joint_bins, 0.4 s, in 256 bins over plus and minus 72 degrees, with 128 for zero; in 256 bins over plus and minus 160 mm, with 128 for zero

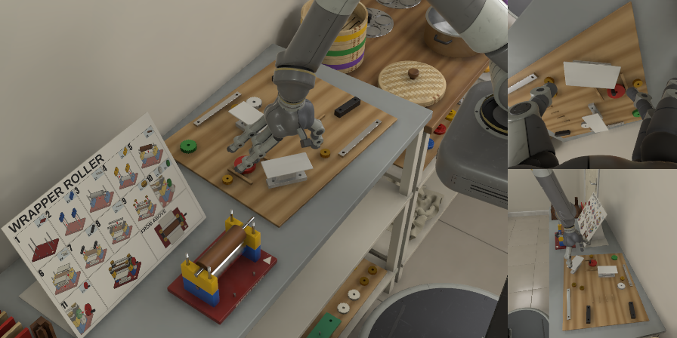R joints -22 38 -9 121 -16 19 -26, 530 78 117, 13 -12 -98, 69 73 0, 128, tips 0 -77 176, 30 125 157, 0 75 178, -30 124 157. Torso joints 912. Base. Camera -48 1265 1397, 34 -61 -71, -88 -47 -2

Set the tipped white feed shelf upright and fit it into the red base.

128 130 128 128 128 125 128 215 128 128 128 128 128 128 128 128 128 128 128 128 128 128 128 128
